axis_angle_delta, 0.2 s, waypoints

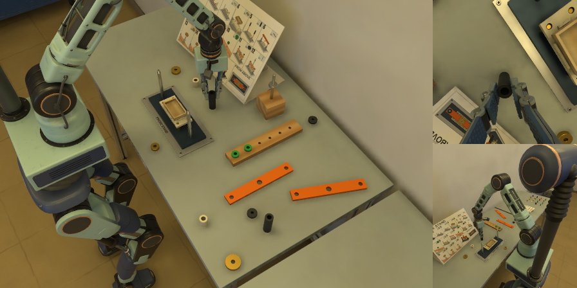R 496 2 73, 0 0 -100, -93 37 0, 22. Base. Camera 3 -873 1168, 29 51 -81, 86 -51 -1

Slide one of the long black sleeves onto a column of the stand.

position: 0.0 0.0 0.0; gripper: 1.4
base: 0.0 0.0 0.0
